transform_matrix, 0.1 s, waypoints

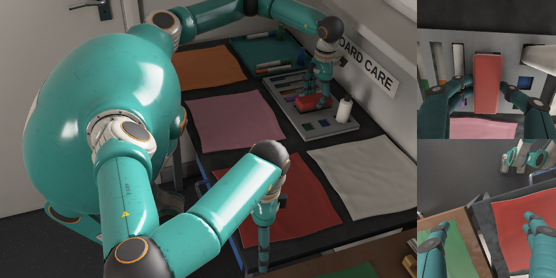R 370 -300 870, -1 0 -100, -13 99 0, 126, tips 0 -75 146, 12 74 147, -12 74 147. L 558 230 848, -1 0 -100, 36 -93 0, 40, tips 0 29 145, 12 -28 147, -12 -28 146. Base. Camera 306 -811 1622, -6 73 -68, 100 7 -1
right matrix: -0.992 -0.128 -0.008 0.370 -0.128 0.992 0.003 -0.300 0.007 0.004 -1.000 0.870; gripper: 0.126; thumb: 0.000 -0.075 0.146; index: 0.012 0.074 0.147; middle: -0.012 0.074 0.147
left matrix: 0.931 0.364 -0.011 0.558 0.364 -0.931 -0.003 0.230 -0.012 -0.002 -1.000 0.848; gripper: 0.040; thumb: 0.000 0.029 0.145; index: 0.012 -0.028 0.147; middle: -0.012 -0.028 0.146
base: 0.000 0.000 0.000

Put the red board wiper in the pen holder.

right matrix: -0.993 -0.119 -0.007 0.369 -0.119 0.993 0.002 -0.300 0.006 0.003 -1.000 0.870
left matrix: 0.931 0.364 -0.011 0.558 0.364 -0.931 -0.003 0.230 -0.011 -0.002 -1.000 0.846; gripper: 0.025; thumb: 0.000 0.016 0.142; index: 0.012 -0.017 0.144; middle: -0.012 -0.019 0.144
base: -0.001 0.000 0.000
